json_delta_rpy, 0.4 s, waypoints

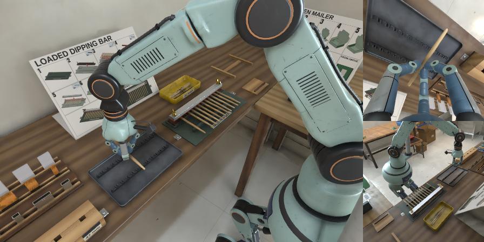R 464 218 90, -1 1 -100, 14 99 1, 5, tips 0 -14 146, 8 6 145, -6 5 145. Base. Camera 85 504 634, 39 -62 -68, -84 -55 2

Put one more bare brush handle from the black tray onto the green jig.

{"arm": {"position": {"x": -31.6, "y": -106.5, "z": -0.5}, "rotation": {"roll": -0.2, "pitch": 2.4, "yaw": 0.0}, "grip": 0.00, "thumb": {"thumb_x": 0.0, "thumb_y": 7.3, "thumb_z": -3.4}, "index": {"index_x": -1.5, "index_y": -4.4, "index_z": -1.7}, "middle": {"middle_x": 2.0, "middle_y": -7.0, "middle_z": -2.0}}, "base": {"forward": 0.1, "left": 0.0, "turn_left": 0.0}}
